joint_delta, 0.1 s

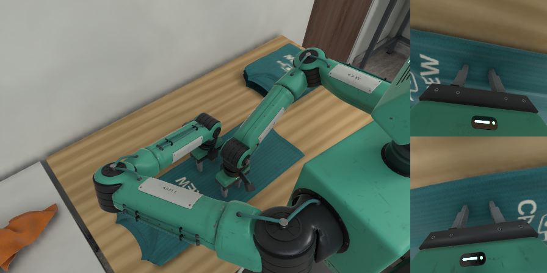R joints 81 2 -111 103 -105 71 -81, 397 96 17, 0 0 -100, -10 99 0, 50. L joints 76 31 -101 101 73 -75 -100, 533 110 16, 0 1 -100, 11 -99 -1, 49. Torso joints 662. Base. Camera -27 489 989, 53 -35 -77, -55 -83 0

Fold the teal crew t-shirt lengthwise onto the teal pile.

R498500498497499498498500 L498499499498499501499501
